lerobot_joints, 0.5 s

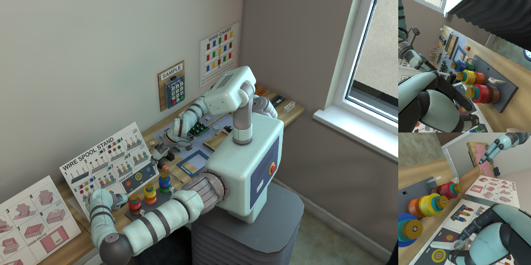R joints 67 44 -71 123 60 -70 34, 410 -2 173, 37 -9 -93, 22 97 0, 8, tips 13 24 104, 13 52 106, 6 38 53. L joints 45 92 -59 119 134 -46 -81, 389 269 177, 37 -8 -93, 22 97 0, 1, tips 12 -29 104, 13 -49 105, 5 -36 63. Torso joints 289. Base. Camera -379 940 1441, 39 -63 -67, -85 -52 0
{"right_j1.pos": 66.8, "right_j2.pos": 43.5, "right_j3.pos": -71.3, "right_j4.pos": 122.8, "right_j5.pos": 60.3, "right_j6.pos": -69.9, "right_j7.pos": 33.9, "right_grip.pos": 10, "right_thumb_x.pos": 12.7, "right_thumb_y.pos": 24.1, "right_thumb_z.pos": 104.3, "right_index_x.pos": 13.3, "right_index_y.pos": 52.0, "right_index_z.pos": 105.7, "right_middle_x.pos": 5.6, "right_middle_y.pos": 37.9, "right_middle_z.pos": 52.9, "left_j1.pos": 45.2, "left_j2.pos": 91.7, "left_j3.pos": -58.9, "left_j4.pos": 119.5, "left_j5.pos": 134.0, "left_j6.pos": -46.0, "left_j7.pos": -80.6, "left_grip.pos": 2, "left_thumb_x.pos": 12.3, "left_thumb_y.pos": -28.9, "left_thumb_z.pos": 104.2, "left_index_x.pos": 13.4, "left_index_y.pos": -49.3, "left_index_z.pos": 104.8, "left_middle_x.pos": 5.2, "left_middle_y.pos": -36.3, "left_middle_z.pos": 62.6, "t1.pos": 289.0, "forward.pos": 0.0, "left.pos": 0.0, "turn_left.pos": 0.0}

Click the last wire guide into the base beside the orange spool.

{"right_j1.pos": 72.5, "right_j2.pos": 26.0, "right_j3.pos": -73.8, "right_j4.pos": 123.0, "right_j5.pos": 61.0, "right_j6.pos": -87.3, "right_j7.pos": 53.2, "right_grip.pos": 0, "right_thumb_x.pos": 13.7, "right_thumb_y.pos": 35.6, "right_thumb_z.pos": 101.3, "right_index_x.pos": 14.8, "right_index_y.pos": 41.3, "right_index_z.pos": 102.4, "right_middle_x.pos": 5.6, "right_middle_y.pos": 37.9, "right_middle_z.pos": 52.8, "left_j1.pos": 45.3, "left_j2.pos": 91.7, "left_j3.pos": -58.9, "left_j4.pos": 119.5, "left_j5.pos": 133.9, "left_j6.pos": -45.9, "left_j7.pos": -80.5, "left_grip.pos": 2, "left_thumb_x.pos": 12.5, "left_thumb_y.pos": -29.4, "left_thumb_z.pos": 104.2, "left_index_x.pos": 12.9, "left_index_y.pos": -49.8, "left_index_z.pos": 104.9, "left_middle_x.pos": 5.2, "left_middle_y.pos": -36.3, "left_middle_z.pos": 62.2, "t1.pos": 289.0, "forward.pos": 0.0, "left.pos": 0.0, "turn_left.pos": 0.0}
